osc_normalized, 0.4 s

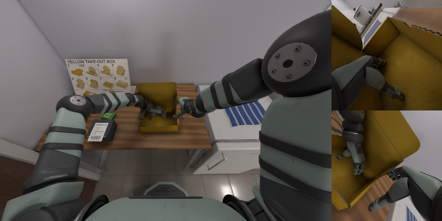R 510 -81 160, 18 4 -98, 96 21 18, 81, tips 13 -11 103, 17 89 104, 3 89 105, -11 90 103. L 557 54 13, -1 -3 -100, -20 98 -3, 81, tips 13 11 103, 18 -89 104, 4 -88 105, -10 -90 102. Base. Head 0 52. Camera 125 1 635, 62 0 -78, 0 -100 0

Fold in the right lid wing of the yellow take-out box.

[0.125, 0.196, -0.012, 0.014, -0.067, 0.098, -1.00, 0.000, 0.000, 0.000, 0.000, 0.000, 0.000, 0.000, 0.000, 0.000, 0.000, 0.000, 0.000, 0.002, 0.002, -0.001, 0.000, 0.000, 0.000, -1.00, 0.000, 0.000, 0.000, 0.000, 0.000, 0.000, 0.001, -0.006, -0.002, 0.000, 0.000, 0.000, 0.000, 0.000, 0.000, 0.000, 0.000]
